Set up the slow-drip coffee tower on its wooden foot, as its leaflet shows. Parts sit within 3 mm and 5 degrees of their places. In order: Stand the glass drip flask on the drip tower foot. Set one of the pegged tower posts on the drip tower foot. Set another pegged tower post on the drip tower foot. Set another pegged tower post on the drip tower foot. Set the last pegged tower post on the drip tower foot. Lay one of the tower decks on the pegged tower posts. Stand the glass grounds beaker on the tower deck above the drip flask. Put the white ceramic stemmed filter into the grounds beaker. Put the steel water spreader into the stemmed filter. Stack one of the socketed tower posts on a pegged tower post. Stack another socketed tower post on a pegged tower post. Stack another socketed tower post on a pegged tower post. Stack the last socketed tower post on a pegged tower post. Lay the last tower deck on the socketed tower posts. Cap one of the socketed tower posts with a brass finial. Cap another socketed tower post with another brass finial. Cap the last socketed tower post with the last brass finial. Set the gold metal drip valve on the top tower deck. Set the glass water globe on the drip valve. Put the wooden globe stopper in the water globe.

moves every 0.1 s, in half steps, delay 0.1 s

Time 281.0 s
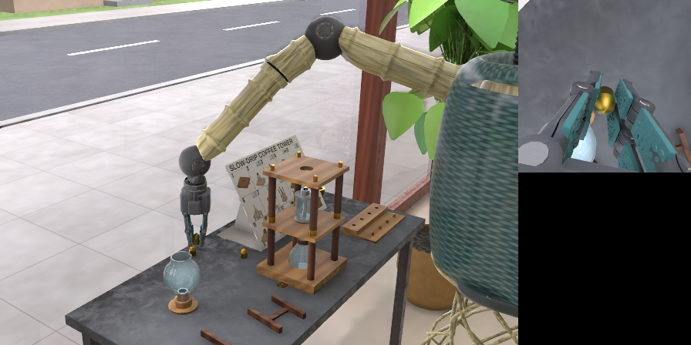C521 R460690617499600501600501503020e546556644

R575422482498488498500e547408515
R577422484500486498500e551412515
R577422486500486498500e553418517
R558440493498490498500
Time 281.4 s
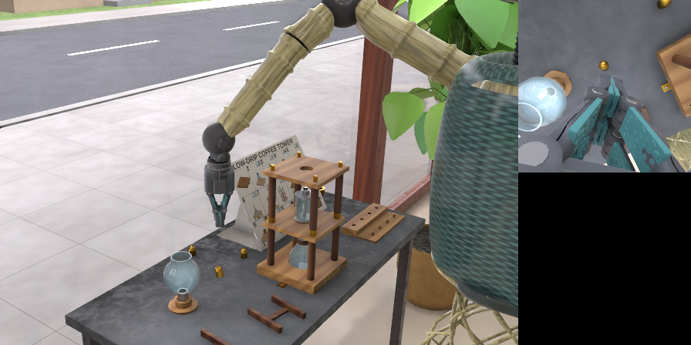C521 R477673614499600500599501513000e556535647

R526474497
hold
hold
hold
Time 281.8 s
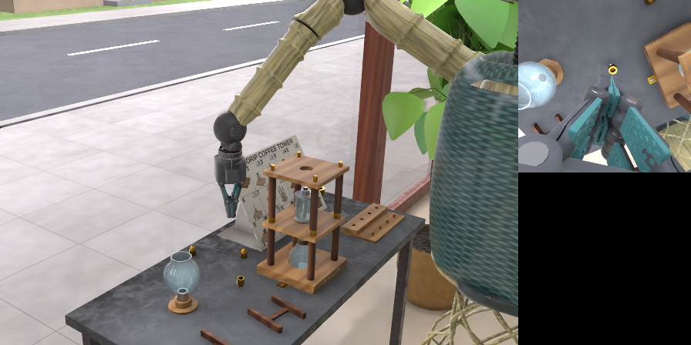C521 R482668613500600500599500516000e562527649

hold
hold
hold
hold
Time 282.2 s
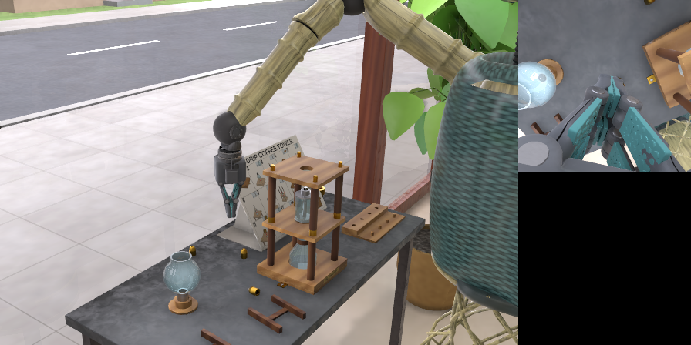C521 R482668613500600500599500516000e562528649

hold
R502502496500480500540
R502506494500458500540
R500512492500440500540e498526530
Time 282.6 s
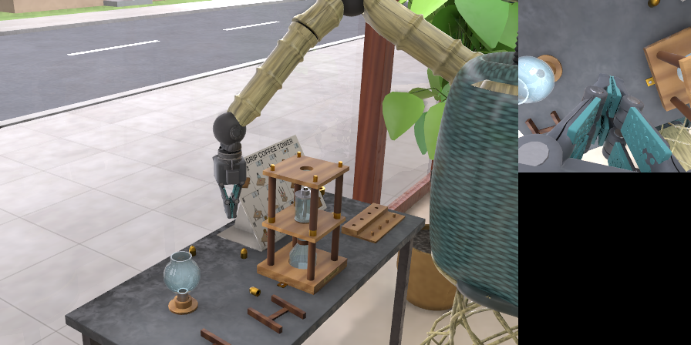C521 R482668612500600500596500527008e562528650

R500512492500428500527e500534538
R502512492500424500500e500536538
R503512490500422500500e500534536
R505514490500422500500e500534534
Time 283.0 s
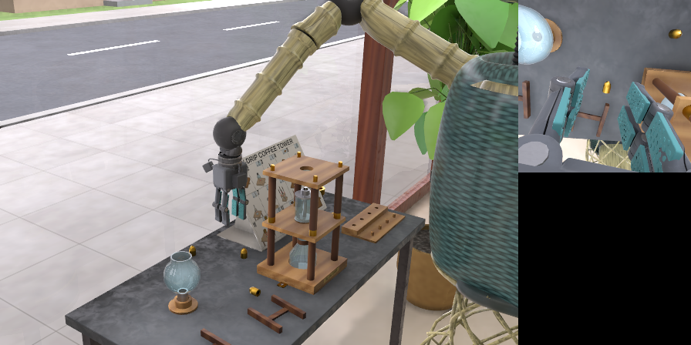C521 R483671611500600500568500573046e562535657

R504514492500422500500e500534530
R504512492500422500500e500534530
R504510494500424500500e500532528
R504512492500422500500e501532526
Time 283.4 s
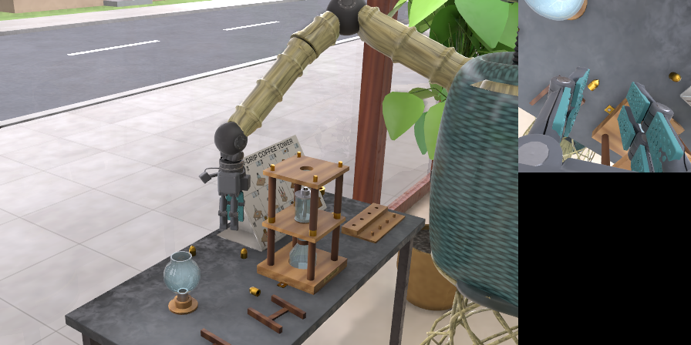C521 R484674609500600500515500599046e561543664

R504514492500422500500e501534524
R506514494500422500500e501532522
R508514492498422500500e501532522
R510514495500424500500e503530522
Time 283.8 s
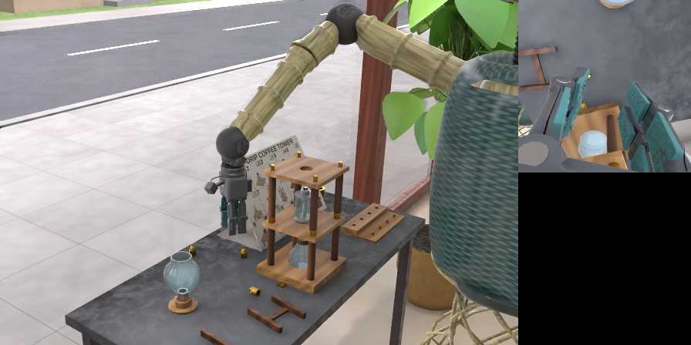C521 R485677608500600500456500590046e561550669

R510516495500422500500e501530518
R510516495500422500500e501528516
R510514495500424500500e503526518
R512514497500422500500e503524516
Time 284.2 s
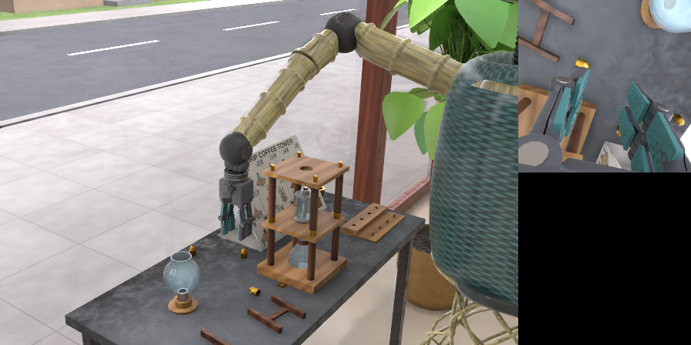C521 R487680606500600500413500550046e562556674

R512514499500422500500e505526518
R514514497500422500500e505526518
R514516497500422500500e503524514
R516520499500424498500e503526514
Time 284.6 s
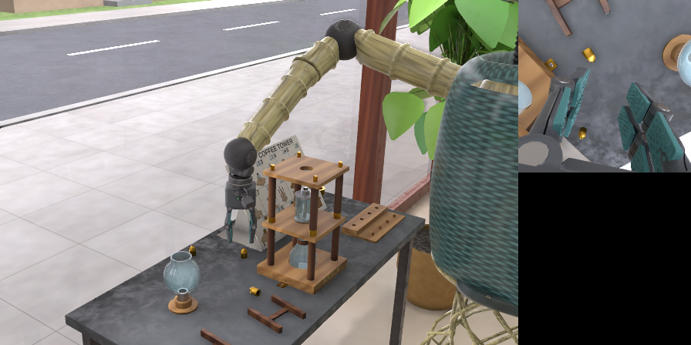C521 R490683606500600500400500492046e563562678

R520528501500424498500e505528516
R524534503498432500500e505524514
R528538504498444500500e505524514
R522530503500460500500e503520510
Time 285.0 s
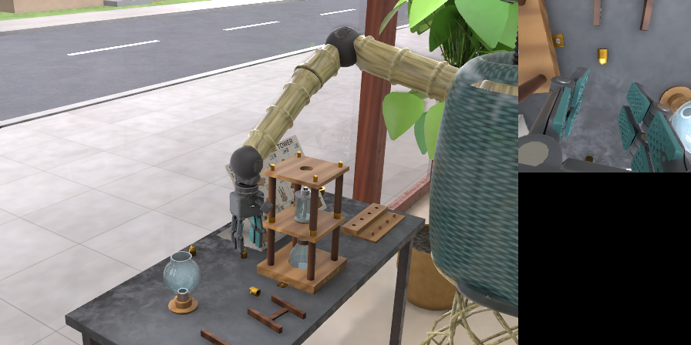C521 R495690606500600500419500441046e564568681

R514518503500476500500e502514506
R506508500500490500500
hold
hold
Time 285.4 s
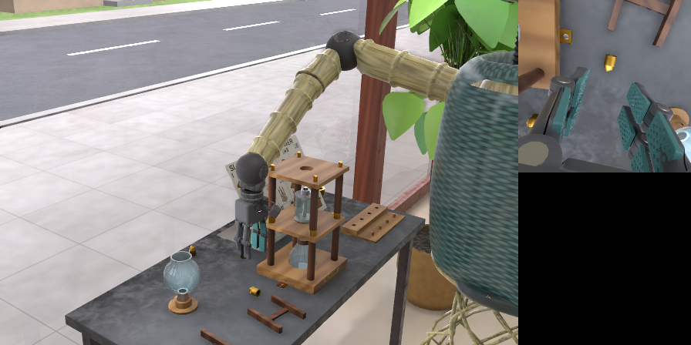C521 R497694607500600500430500429046e564571683

hold
Re495482488
Re486450465
R500498498e479430447
Re478424437
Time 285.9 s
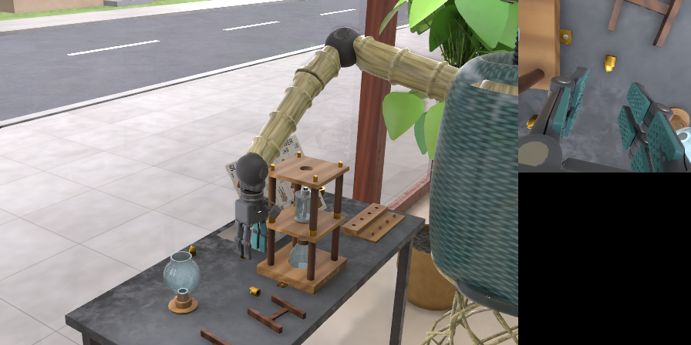C521 R497694607500600500429500429046e563566679

Re480430435
Re482438435
Re482442431
Re484446429
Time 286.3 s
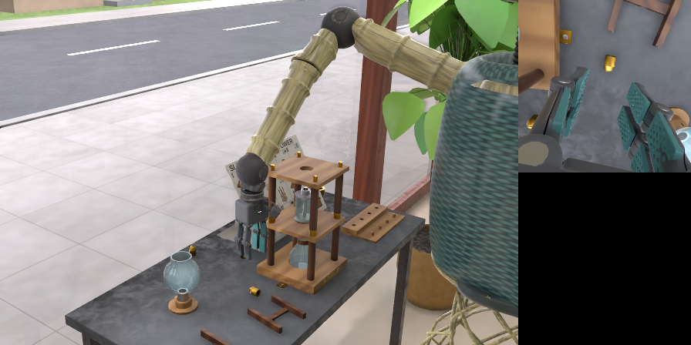C521 R497694607500600500429500429046e558551665

Re486454431
Re486458431
Re488460431
Re488468431
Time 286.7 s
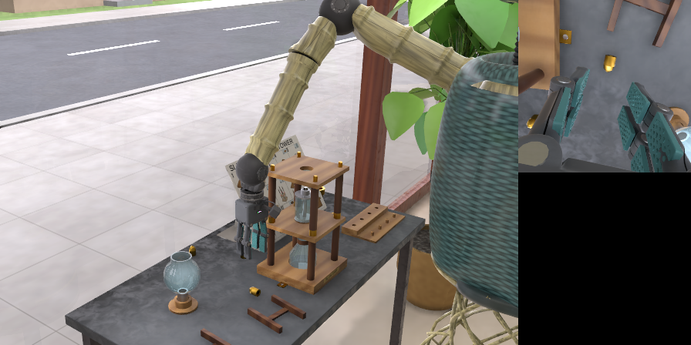C521 R497694607500600500429500429046e555540650

Re490474437
Re493480452
hold
hold
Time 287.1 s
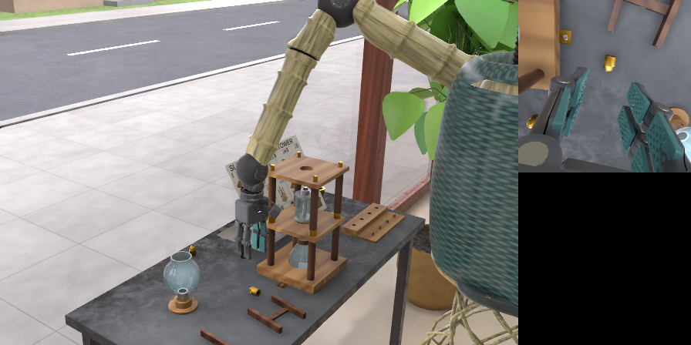C521 R497694607500600500429500429046e553534636

hold
hold
hold
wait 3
R498528498500498500500
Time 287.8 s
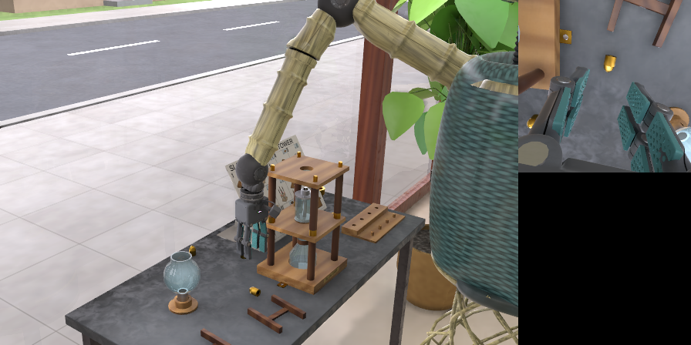C521 R497694607500600500429500429046e553534636

R498558496500496500500
R496582496500496500500
R494592496500494500500
R498586496
